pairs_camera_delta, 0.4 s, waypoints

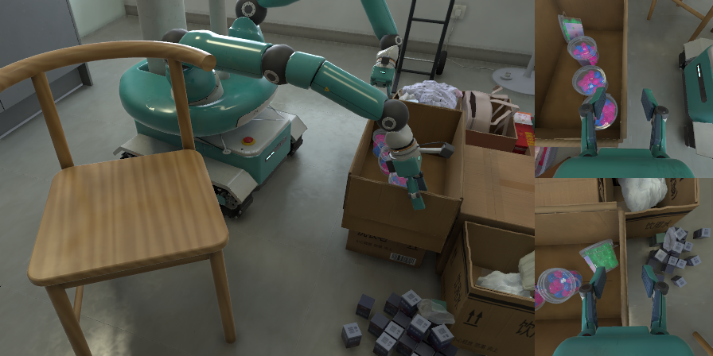R 380 45 1038, 43 79 44, -36 59 -72, 58. L 352 -236 1367, -28 94 -18, -93 -23 28, 58. Camera 1010, 0 -77 -63

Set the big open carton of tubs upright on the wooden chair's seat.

R: position x=+0 y=+12 z=+9 rotation rx=-0.1 ry=+0.1 rz=+0.0 | L: position x=+0 y=+10 z=+10 rotation rx=+0.1 ry=+0.0 rz=-0.1
